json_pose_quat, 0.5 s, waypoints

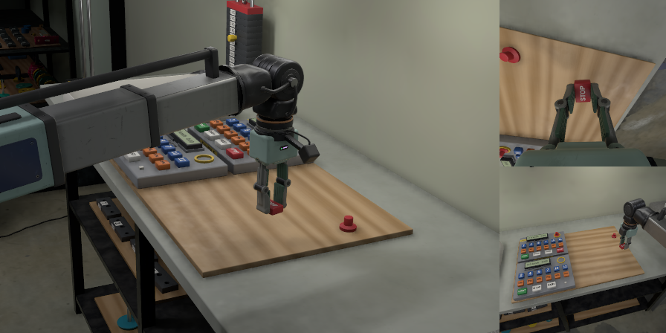R 767 141 90, 0 0 -100, -98 -21 0, 26. Base. Camera 169 -889 618, 44 82 -36, 89 -46 3
{"arm": {"position": [0.767, 0.141, 0.090], "rotation": [0.000, -0.778, 0.628, -0.003], "gripper": 0.026}, "base": [0.000, 0.000, 0.000]}

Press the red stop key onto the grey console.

{"arm": {"position": [0.703, 0.339, 0.090], "rotation": [0.002, -0.734, 0.679, 0.002], "gripper": 0.000}}
